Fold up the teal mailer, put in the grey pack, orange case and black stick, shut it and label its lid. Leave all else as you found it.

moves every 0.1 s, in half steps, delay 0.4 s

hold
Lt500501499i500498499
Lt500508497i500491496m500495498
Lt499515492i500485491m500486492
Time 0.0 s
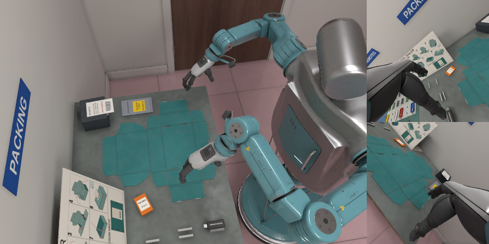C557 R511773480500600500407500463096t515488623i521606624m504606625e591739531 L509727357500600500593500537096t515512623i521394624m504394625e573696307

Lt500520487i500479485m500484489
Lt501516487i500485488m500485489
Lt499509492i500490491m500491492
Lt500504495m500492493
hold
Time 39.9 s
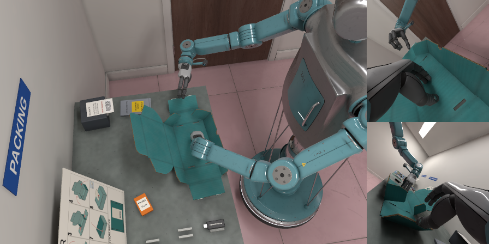C557 R493783473487571431487430430048t513513625i521576625m504576625e566745522 L508799414494600500518501402042t515482624i521425626m504425625e573736358

R495522513498502499500t504508500
R493534530502506501500t504509500
R493544535505510503500t504508499
R492544532510512503500t502504499 Li500495500
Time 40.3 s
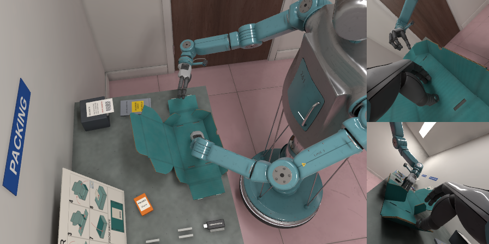C557 R493783473487572432487430429049t513512625i521576625m504576625e565745521 L508799414494600500519501402042t515482624i521425626m504425625e573736358

R493536521508512502500t499499500
R496524507504508500500t498497500 Lt501497500
R502514483501500498500
R506508464498496499500
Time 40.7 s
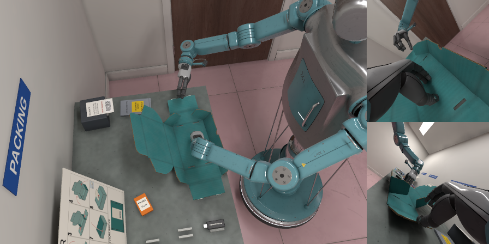C557 R492790479482574435485432428040t517521624i521576625m504576625e564744521 L508799414494600500519501402042t515481624i521424626m504425625e573736358

R505506466496494498500
R504498475496494498500 Li500496501
R503474470495490497500e499498502 Lt501498500
R504452459495488497500e504500509
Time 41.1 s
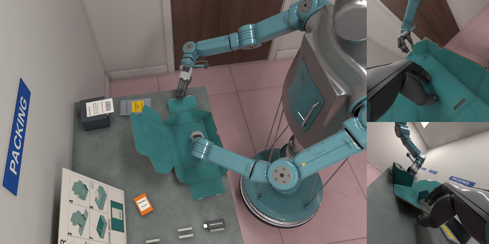C557 R492794478480575437482434427042t516519624i521576625m504576625e566746520 L508799414495600499519500402042t515481624i521424625m504425625e573736358

R504438454500492496500
R507436454509496496500
R509442446515498497500 Li500496501
R512450436518500496500
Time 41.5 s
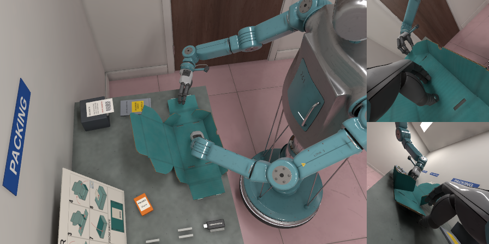C557 R494789470486573433486432428043t515518624i521576625m504576625e565746519 L508799414495600499518500402042t515482624i521425625m504425625e573736358

R514462428518500496500
R514472423518500496500t501503500
R511482420518500496500
R508482434515500497500e480488491
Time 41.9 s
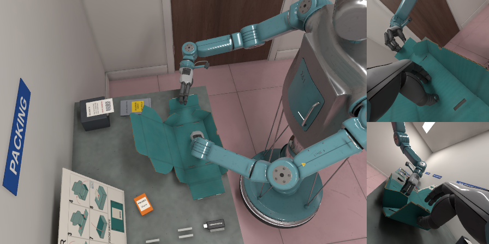C557 R496778460489579440486439422044t515517624i521576625m504576625e569746524 L508799414495600500518501402042t515482624i521425625m504425625e573736358

R497466496503500499500e490484515
R486452556493500501500e502482535
R484450573495494502500e497476535
R488460552505488503500t501502500
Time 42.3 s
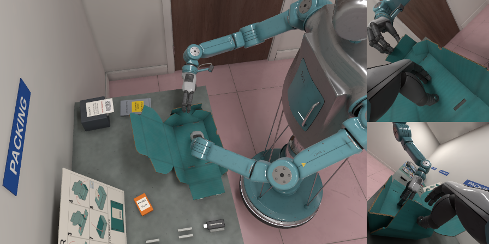C557 R500773445491587451485450414043t515518624i521576625m504576625e566745523 L508799414495600500518501402042t515482624i521425625m504425625e573736358

R491478520519484503500t500500501
R496496495529482502500t500499500 L504516497
R500502484533480502500 L504478497i501496501
R502502483533480502500 L503436495499498497500
